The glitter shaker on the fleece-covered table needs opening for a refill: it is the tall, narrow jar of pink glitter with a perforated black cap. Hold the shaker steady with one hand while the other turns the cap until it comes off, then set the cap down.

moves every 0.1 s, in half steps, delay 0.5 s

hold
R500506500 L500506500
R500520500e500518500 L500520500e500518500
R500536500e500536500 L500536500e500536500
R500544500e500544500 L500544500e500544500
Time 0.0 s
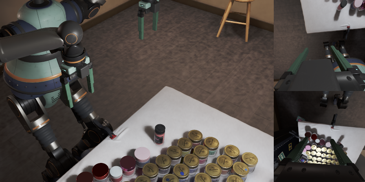C541 R454661427499600500563501577080e385613413 L511653517500600500437500423080e497599587

R500546500e500544500 L500544500e500544500
R500538500e500540500 L500538500e500542500
R500524500e501530502 L500524500e498530501
hold
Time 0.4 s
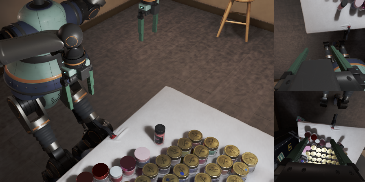C541 R454664427499600500563501577080e385614413 L511656517500600500437500423080e497600587

hold
hold
hold
hold
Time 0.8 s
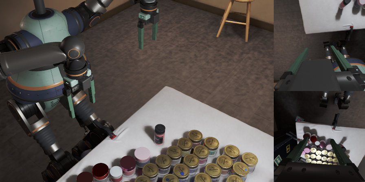C541 R454673427499600500563501577080e385624413 L511665517500600500437500423080e497610587

hold
L503500501
L506498504497498499500
L510496509
L514494514497498497500e492498518
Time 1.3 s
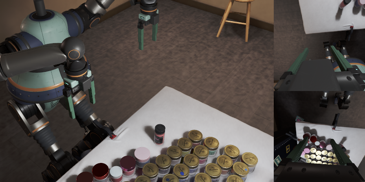C541 R454674427499600500563501577080e385625413 L511665517500600499437500423080e497611587

L517494519494496496500e487498524
L519492523494496496500e487500530
L523492528492496496500e488504532
L526492531492494494500e486506537
L527492533490494495500e484510540
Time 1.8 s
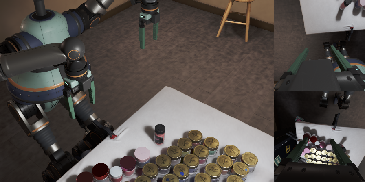C541 R454674427499600500563501577080e385625413 L513665518502600498438499422080e496611589

L527492535490494495500e482512545
L528494537487494494500e483516547
L527496539485496495500e481522549
R500500500 L525500540485498495500e481528549
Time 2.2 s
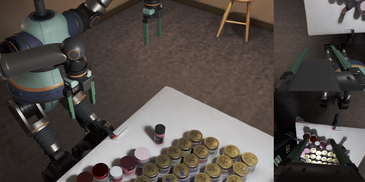C541 R454674427499600500563501577080e385625413 L518663524505600492441497420080e493612597

L524504536483498495500e483532547
L522506532482498496500e485536546
L521510529482500496500e486542545
L516514522482504498500e491548539
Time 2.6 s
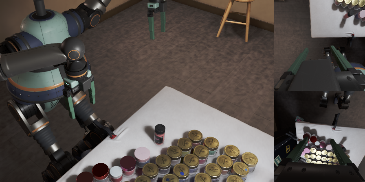C541 R454674427499600500563501577080e385625413 L523661531509598484444492418080e490614604

L513518512480506497500e494554536
L510520505480508497500e498558530
L506522494480512497500e502556523
L501522480479516495500e506560517
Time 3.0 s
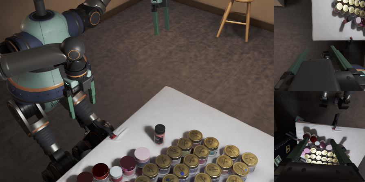C541 R454674427499600500563501577080e385625413 L529663540513594469444481419080e486624618

L497520469479518495500e512564510
L493520458478522493500e519560500
L489516446478524493500e523558494
L482512437480526492500e530556483
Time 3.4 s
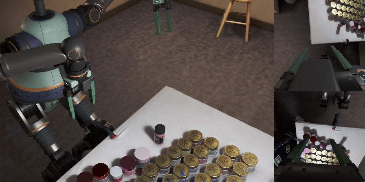C541 R454674427499600500563501577080e385625413 L531666542512589456439472426080e485634623

L476512432483524495500e536552475
Re498498501 L473516431485520505500e540546464
L471520432492514518500e544536457
L465524432499510526500e549526446
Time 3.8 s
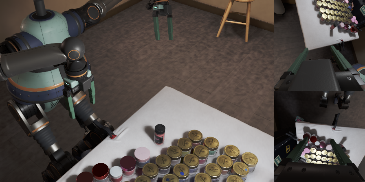C541 R454674427499600500563501577080e385625413 L530671533508579439426463443080e489650625

L462530435508508529500e547518441
L461528438514506527500e545508437
L460526442516506522500e540494439
L458524447519508517500e537486436
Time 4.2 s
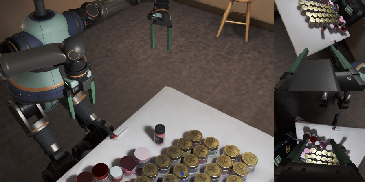C541 R454674427499600500563501577080e385625413 L525675518495572431421455459080e498660617

L460522453524508513500e534476435
Re500500500 L467520461526504508500e528466435
L469518467529502503500e521458439
L476518475529502498500e516456443
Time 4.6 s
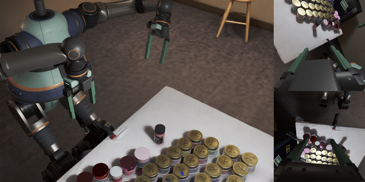C541 R454674427499600500563501577080e385625413 L517680506479574436428444459080e505663607

L485516482528500494500e510452445
L492514488527496492500e505450449
L497510492526494491500e500448453
L504508499528494488500e496448459
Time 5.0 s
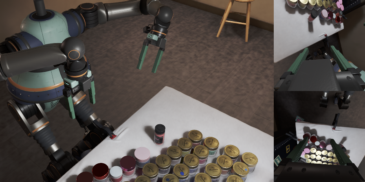C541 R454674427499600500563501577080e385625413 L509685496469582451431446453080e512658593

L510504503524492485500e493450462
L512500504522490484500e489452470
L515498507520490484500e488454472
L516496509519490487500e487458477
